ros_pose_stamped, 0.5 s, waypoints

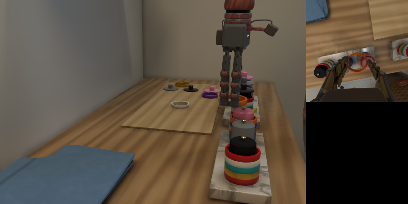R 446 217 165, 0 -1 -100, -26 -97 1, 71. Base. Camera 505 1030 372, 17 -95 -27, -98 -18 -1
pose: {position: {x: 0.4456, y: 0.2169, z: 0.1645}, orientation: {x: 0.992, y: -0.129, z: 0.001, w: 0.003}}
gripper: {position: 0.0708}
base: {forward: 0.0000, left: 0.0000, turn_left: 0.000}

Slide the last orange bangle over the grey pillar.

pose: {position: {x: 0.4228, y: 0.2859, z: 0.1527}, orientation: {x: 0.999, y: -0.052, z: 0.001, w: -0.001}}
gripper: {position: 0.0640}
base: {forward: 0.0001, left: -0.0001, turn_left: 0.000}
